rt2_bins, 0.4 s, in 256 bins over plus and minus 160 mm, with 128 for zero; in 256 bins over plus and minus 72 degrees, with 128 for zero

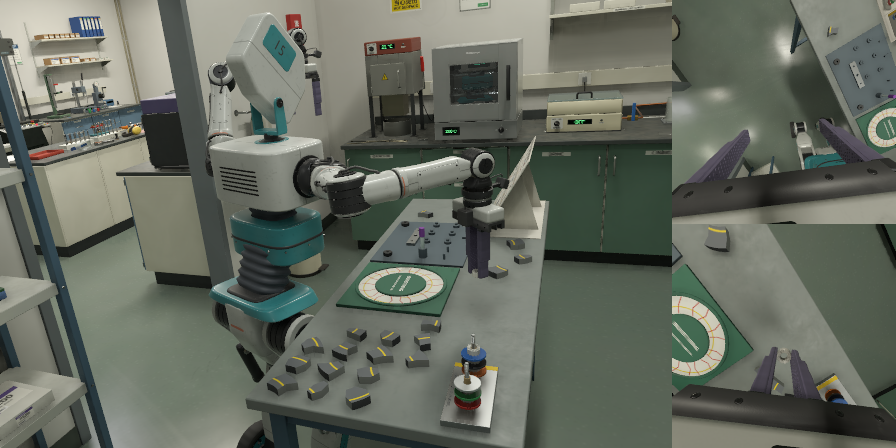R 125 -633 970, 0 0 -100, -37 -93 0, 25. L 437 243 1277, 0 0 -100, 0 -100 0, 128. Base. Camera -918 -1236 1519, 66 67 -32, 69 -72 -10

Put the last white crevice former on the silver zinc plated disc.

0 48 81 132 128 128 128 216 128 128 128 128 128 128 0 128 128 128
